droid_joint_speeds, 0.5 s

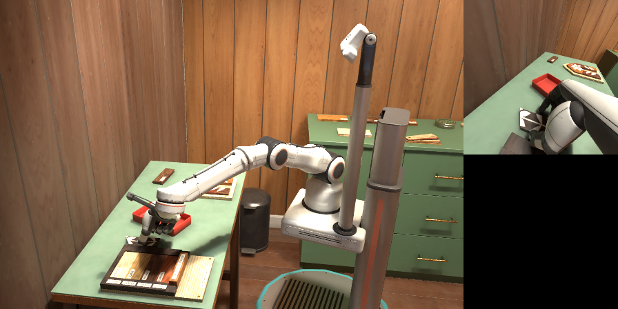R joints -64 60 41 -78 111 111, 551 584 27, 41 16 -90, 33 -94 -2, 30, tips 23 32 176, 22 106 178, 9 62 105, -14 57 94, -30 55 84. Torso joints 412. Base. Camera -210 1597 874, 36 -84 -40, -92 -40 1

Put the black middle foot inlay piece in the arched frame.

[0.02, -0.09, 0.16, 0.04, -0.09, 0.08, 0.64, -0.002, -0.007, 0.000, 0.000, 0.000, 0.000, 0.000, 0.000, 0.000, 0.000, 0.000, 0.000, 0.000, 0.000, 0.000, 0.000, 0.000, 0.000, 0.000]
